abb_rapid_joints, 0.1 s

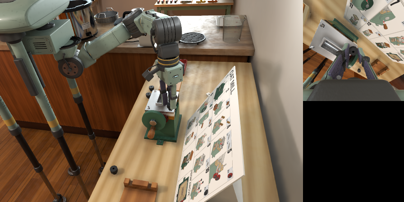R joints -11 116 84 78 -114 -101 -102, 699 -291 173, 0 0 -100, 53 -85 0, 23. Torso joints 617. Base. Camera 750 -908 645, -15 79 -60, 99 12 -9
MoveAbsJ [-11.4,116.1,83.8,77.8,-114.5,-100.5,-102.0], vmax, fine, tool0;
g_MoveTo 22.9;
Set_torso [617.4];
Set_base [0.0,0.0,0.0];

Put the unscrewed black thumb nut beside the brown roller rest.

MoveAbsJ [-11.1,116.7,84.4,77.5,-115.0,-100.6,-131.5], vmax, fine, tool0;
g_MoveTo 14.0;
